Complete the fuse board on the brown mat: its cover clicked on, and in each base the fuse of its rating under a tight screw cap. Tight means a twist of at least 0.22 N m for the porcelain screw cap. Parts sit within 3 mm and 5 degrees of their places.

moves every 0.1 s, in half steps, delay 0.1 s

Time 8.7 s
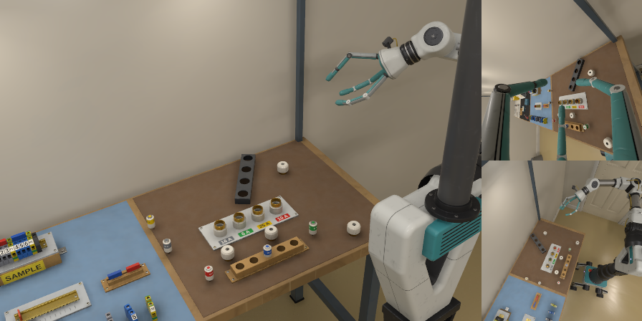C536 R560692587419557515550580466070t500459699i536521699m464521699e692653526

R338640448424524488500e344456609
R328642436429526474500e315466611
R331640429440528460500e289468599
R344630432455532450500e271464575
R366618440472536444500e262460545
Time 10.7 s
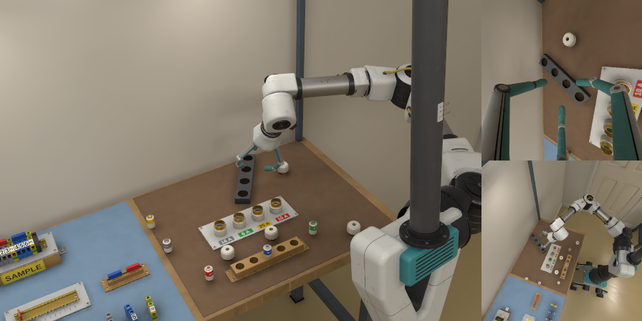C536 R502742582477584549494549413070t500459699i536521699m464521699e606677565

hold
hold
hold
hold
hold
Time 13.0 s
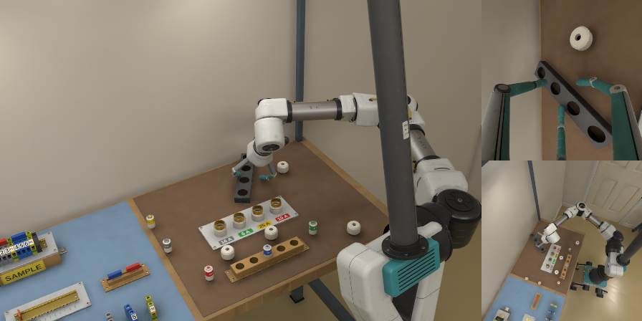C536 R499764600480581556492555417069t500459699i536521699m464519699e601700572

Rm500504501e505480492
Re505480492
Re505478492
Rm500505501e505478492
Re505478492
Re505478492
Rm499506501e505478492
Re505478492
R499498498500500500500
Rm499507501
hold
Rm499506501
hold
R500500496m498506501
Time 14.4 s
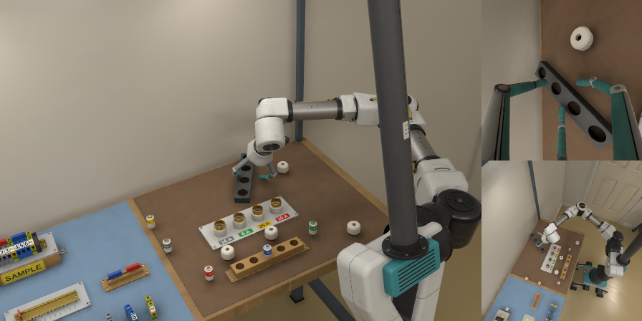C536 R499764600479580556491555417070t500459699i536521699m465521700e602700572

hold
hold
Rm498505501
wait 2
R516480499e516482499
R535458504e537450496
R559436508m499504500e562420490
R578426503m500497499e575404481
R596436492m501495499e598418479
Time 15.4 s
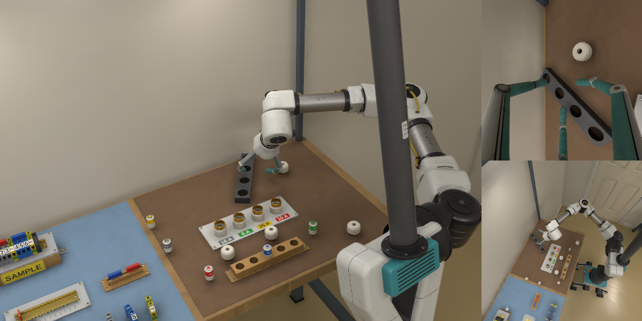C536 R505757601479580556491555417073t500459699i536521699m463526701e607693571

R612450479e608450480
R621468467e621482483
R623480459e621504483
R622484454e619512480
R623486451e621520471
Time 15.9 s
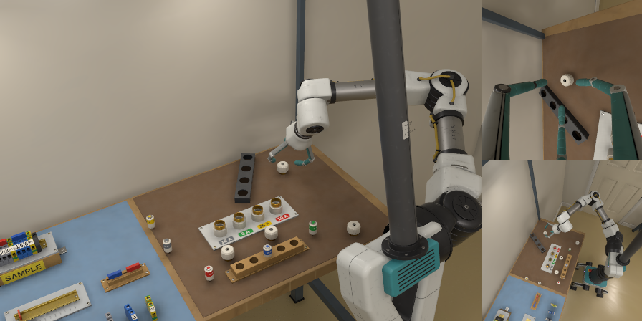C536 R529749596479580556491555417070t500459699i536521699m464521700e630682567

R624486453e621524464
R624488453e626530456
R622488454e625540450
R620488453e623550444
R612488456
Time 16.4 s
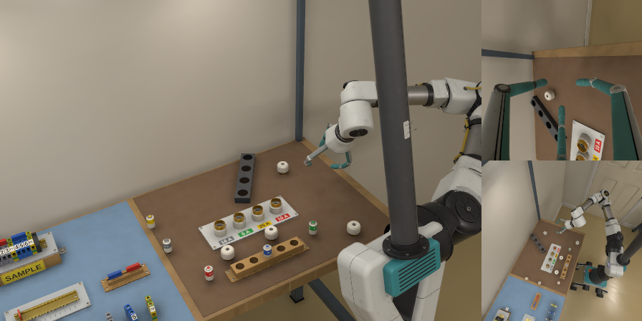C536 R556746586479580556491555417070t500459699i536521699m464521700e656687559

R596490461
R563492472
hold
hold
hold
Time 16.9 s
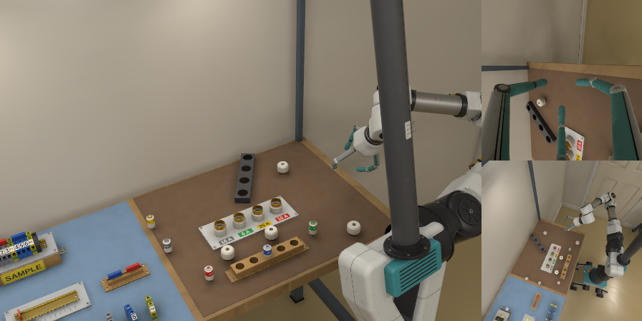C536 R572745581479580556492555417070t500459699i536521699m464521700e674695549

hold
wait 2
R499498498
R500498500
hold
hold
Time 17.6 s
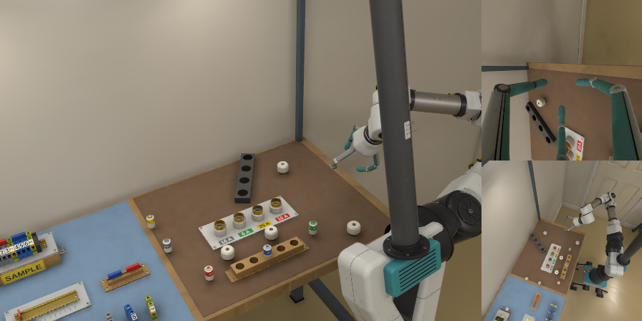C536 R572745581480581556492555417070t500459699i536521699m464521700e674695549

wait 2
R500488496e509492492
R500474496e509464485
R501456494503500501500e513436475
R500444493e515418472
R501434494e511410469
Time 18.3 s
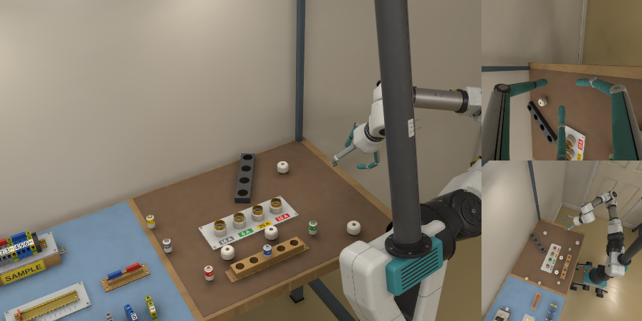C536 R572741581480580556492555417070t500459699i536521699m464521700e674689547

R500436496e509414473
R499438498e509416473
R499450498e508428479
R499450498e508428479
R499450498e506426480
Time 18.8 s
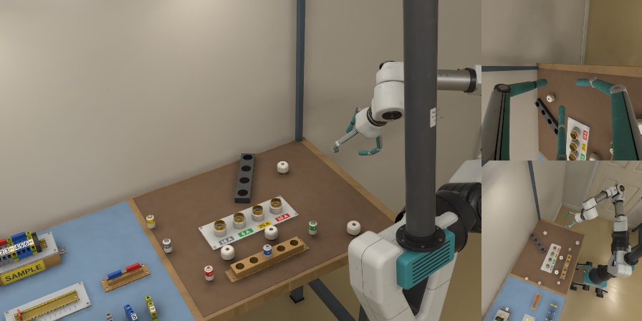C536 R572729580479580556491556418070t500459699i536521699m464521700e675670541

R498446497e505422478
R498446497e505424478
R499450498e504430481
R499450498e503428479
R499454498e503432482
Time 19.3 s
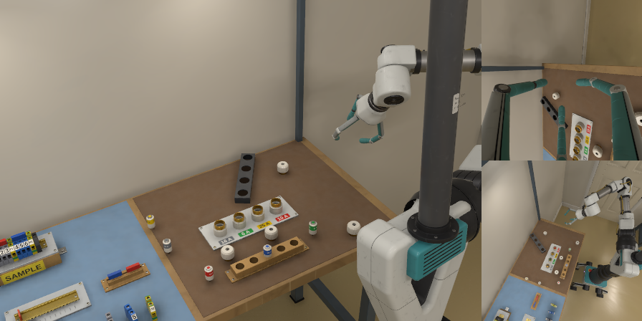C536 R572718581480580556491556418070t500459699i536521699m464521700e675652537

R499452498e501430483
R498452497e500426481
R499452498e498424482
R498458497e497422483
R497468499499500498500e493430485
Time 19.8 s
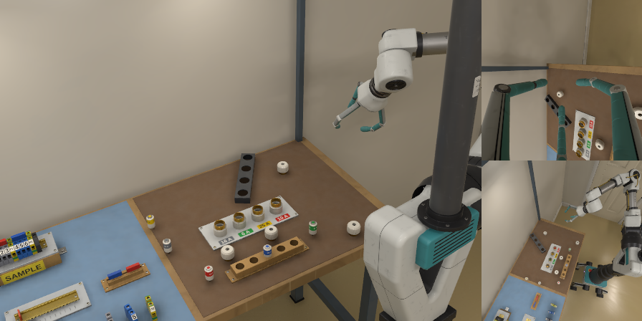C536 R572708581480580556491556417070t500459699i536521699m464521700e673634533

Re495452489
hold
hold
hold
hold
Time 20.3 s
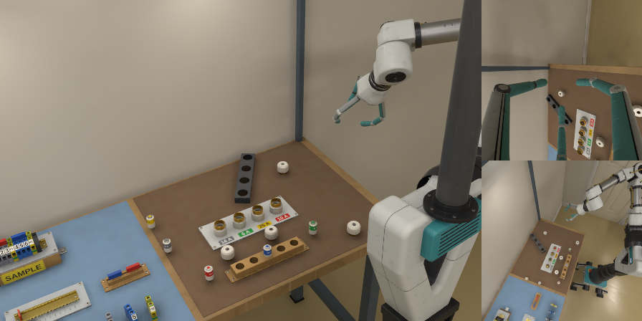C536 R572705581480581556492555417070t500459699i536521699m464521700e671624531

hold
hold
R503496498
R509494504501502502500e517508494
R520492509502504503500e526512489
R529488512504506502500
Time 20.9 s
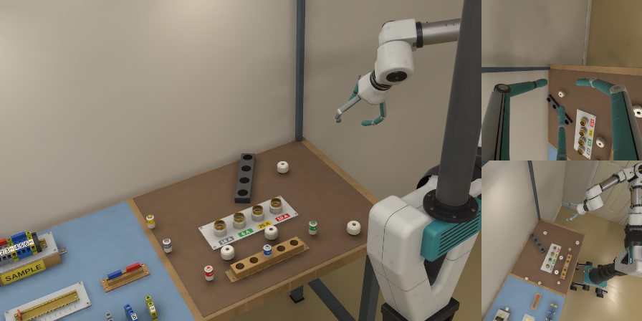C536 R573704582480580556491555417070t500459699i536521699m464521700e672624531

R538488516504508502500
R546486521505510504500e547534480
R553488524505512504500e552540477
R557488523506512506500e552544474
R559492522506512506500e557552474
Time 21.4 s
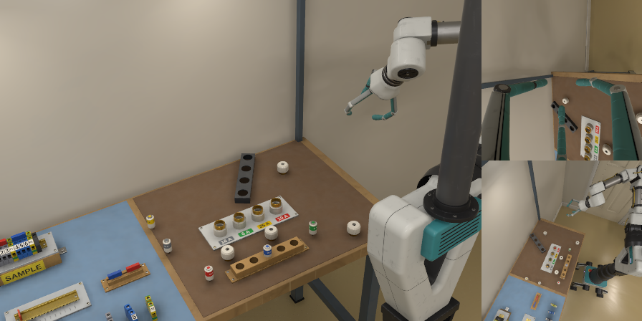C536 R582702586481578560484557420070t500459699i536521699m464521700e680628527

R558496520504512507500e558562476
R553502516503512508500e556574479
R546506514503510508500e551586484
R537510510504510510500e545592488
R524514508504506510500
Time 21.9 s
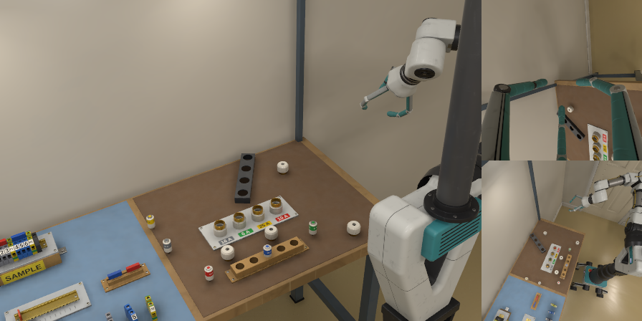C536 R594703591482576563474558423070t500459699i536521699m464521700e691640522

R510518505502504511500e526600500
R492520503501500509500e515602509
R476520499501496509500e503600517
R459518495501494509500e493600523
R444512493504490510500e481588531
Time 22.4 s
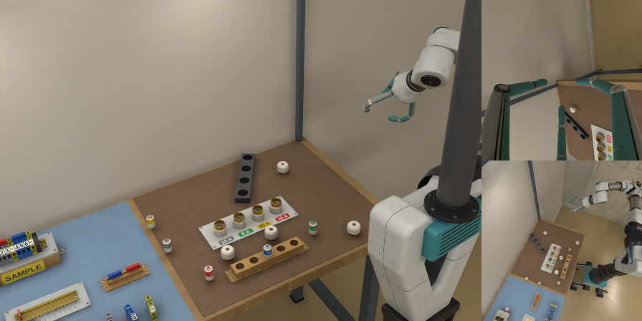C536 R595707592477573564469557424070t500459699i536521699m464521700e697661522

R432510489503488508500e468576536
R420504486506486506500e462560541
R412494484508484505500e458548543
R412488480509482504500e454536540
R411482478509480504500e452530540
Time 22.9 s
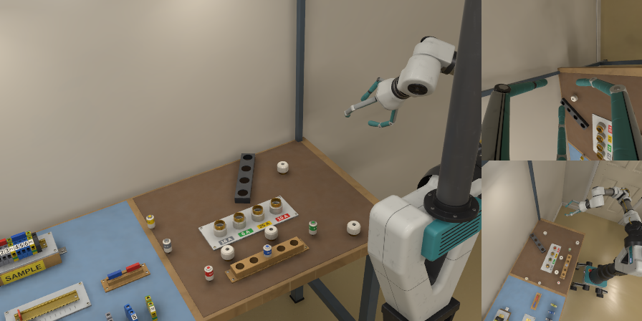C536 R579709590467570563474558423070t500459699i536521699m464521700e689680532

R412480477510480501500e447522540
R416478475512482500500e449514539
R420476474512482500500e451506535
R429474474512484500500e455500530
R436474474511484498500e462496526
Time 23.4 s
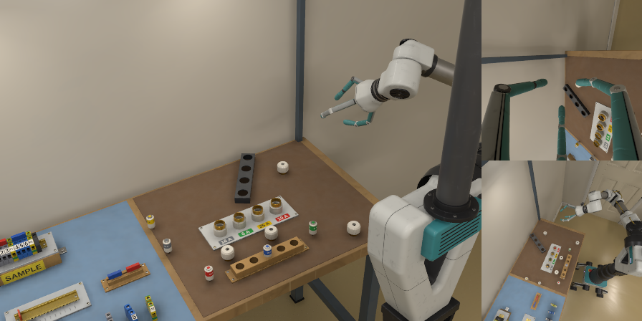C536 R559704586457564563485564425070t500459699i536521699m464521700e673686543

R445476476511486498500e466494521
R454480479509490499500e473494517
R465484482507492500500e483494511
R475486487504494500500e490494506
hold
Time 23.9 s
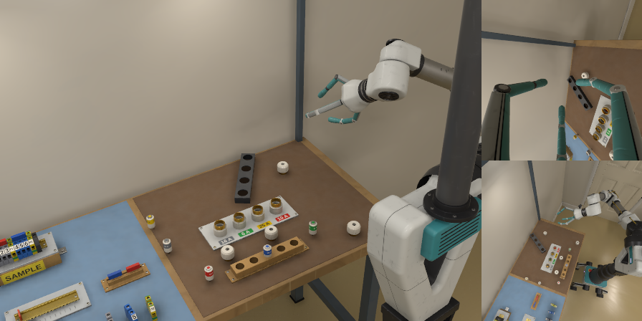C536 R550701582453561564491568428070t500459699i536521699m464521700e667685548

R494492494502498499500
hold
R498498497
R498498497
hold
R498498497
R477504500499502498500
R449514506498504497500
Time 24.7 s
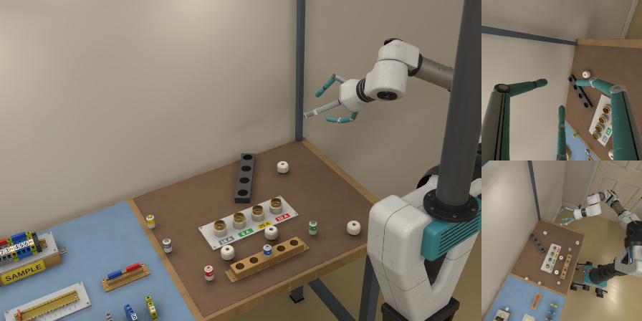C536 R548700582453561564493569428070t500459699i536521699m464521700e665685548

R418534512495508492500
R399552516492512486500
R392566516490514480500
R391576514489516479500
R395582514491518478500
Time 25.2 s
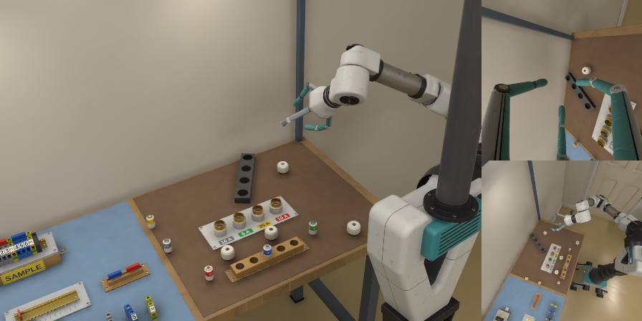C536 R531710586463568563493565425070t500459699i536521699m464521700e643691556

R399586512491520478500e361510507
R403590511490520476500e368484505
R404592513490520476500e372466500
R410596514492520476500e375462493
R412598515493520478500e372478481
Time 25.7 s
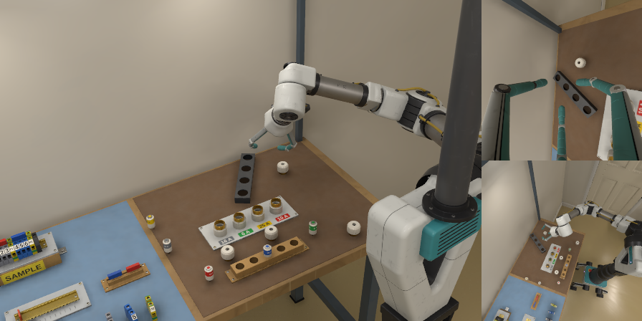C536 R511731589485578560493560420070t500459699i536521699m464521700e611691558

R418600516494518480500e375500470
R422600516494516480500e380502462
R440590517496512486500e399504464
R457576515498508489500
R478550509
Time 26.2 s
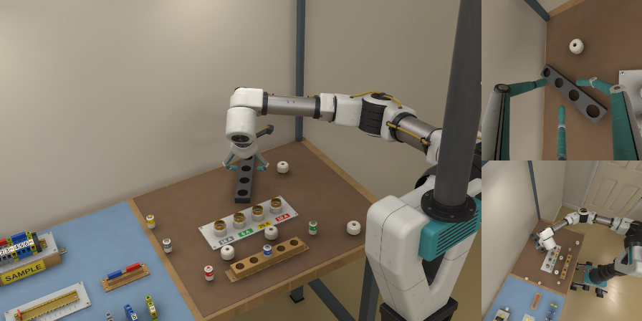C536 R495754593505582557492558419070t500459699i536521699m464521700e581689551

R490526504
hold
hold
hold
hold
hold
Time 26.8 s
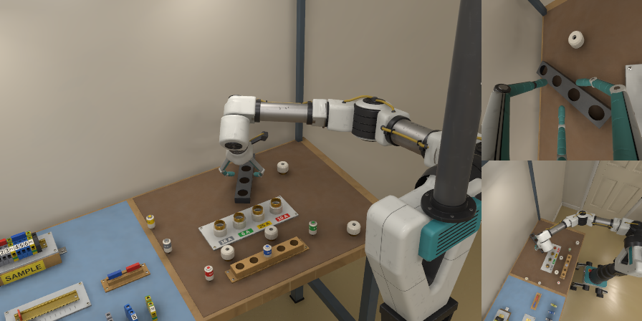C536 R494757594506582557492558419070t500459699i536521699m464521700e579690550

R500516512
R503536527
R503550536
R502548534
R501532521
R499514510
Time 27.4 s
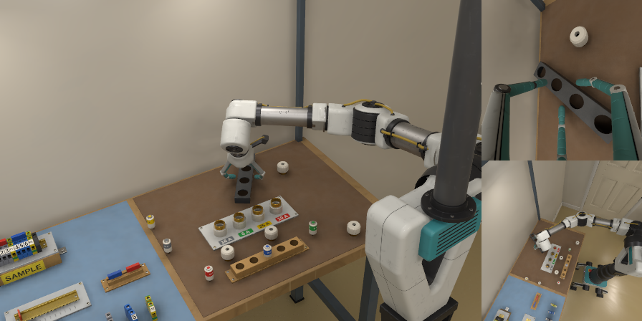C536 R495764599506582557492557419070t500459699i536521699m464521700e579693549

hold
hold
hold
Ri489494501m511494500
Ri486492501m515491500
Ri486492500m515491500
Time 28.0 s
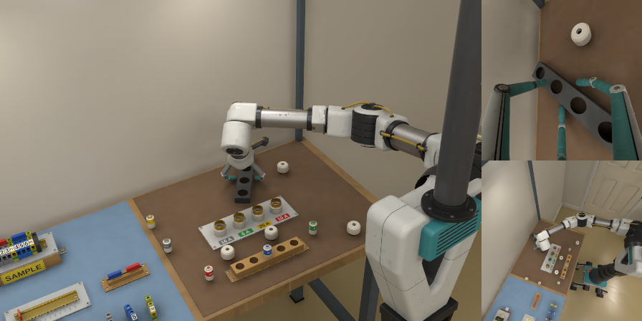C536 R495767601506582557492558419067t500459699i534520699m466520700e579694549

Ri486492499m513493499
Ri482492497m517493497
Ri483494497m517495497
Ri484497497m517497497
Ri484499497
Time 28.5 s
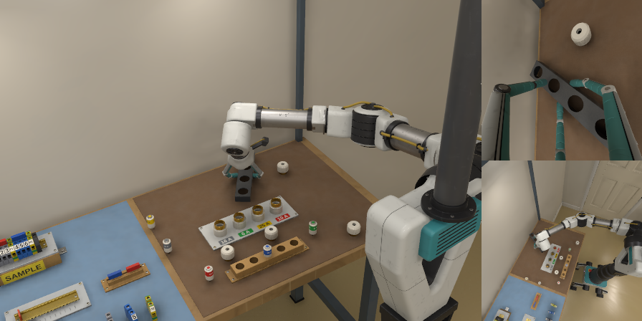C536 R495767601506582557492558419054t500459699i527511701m472511701e579694549

hold
hold
R502472485496492498500
R503448470490478495500
R505434447478452488500
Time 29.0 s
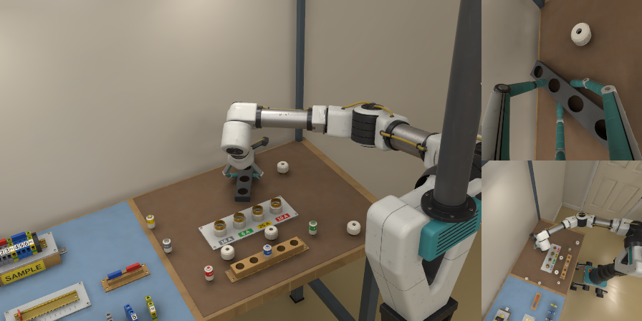C536 R495766600506582557493557418055t500459699i527512701m472511701e579694549

R509442431468426482500
R508456422464406480500
R508464422464396485500
R509470424469390491500
R508476426473390498500
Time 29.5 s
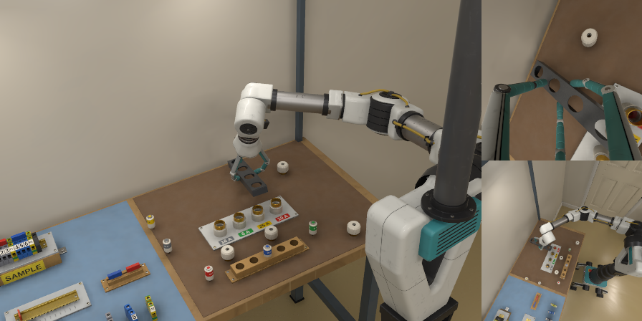C536 R495756586490592537543538418055t500459699i527512701m472511701e591689555

R508480426477388505500
R508484426481388512500
R507488425487388520500
R509492424492390529500
R508496419496392535500
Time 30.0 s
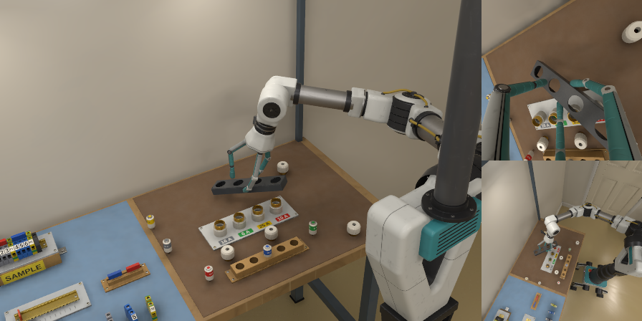C536 R495752568469595504590531471055t500459699i527512701m472511701e606692557

R508502415499398540500
R505514421503416538500
R504526431503438531500
R502522454503464520500
hold
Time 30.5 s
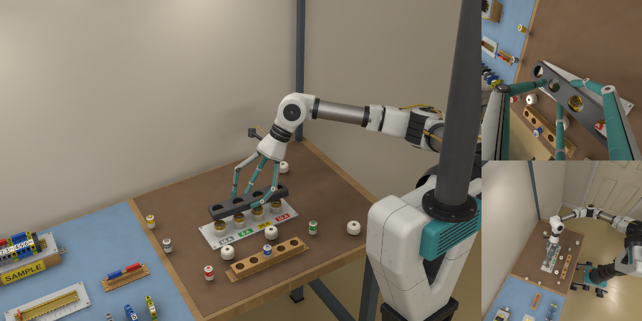C536 R495753550452584476578554531055t500459699i527512701m472511701e618703555

hold
hold
hold
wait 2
R501506497499498503500
R500514496
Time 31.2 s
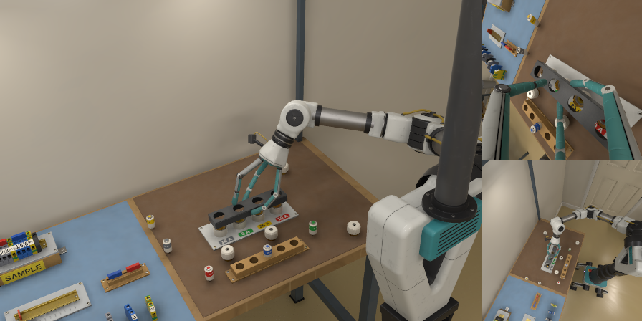C536 R495755547450582473574557537055t500459699i527512701m472511701e619706554

R501518497499498503500
R499516498
R499510498
hold
hold
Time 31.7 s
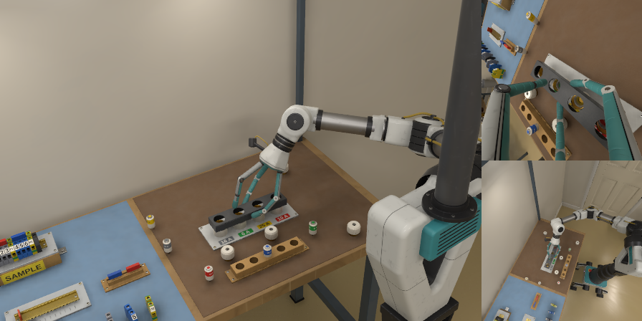C536 R495758547449581472572558538055t500459699i527512701m472511701e620708553

R500498496
hold
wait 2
R501502497
R501508497502500499500
R501514497
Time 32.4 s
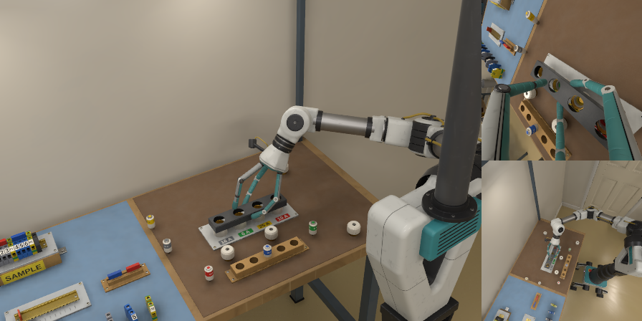C536 R495759547449581472572558538055t500459699i527512701m472511701e620708553

R499518498
R498522497
R498522497
R500516496
hold
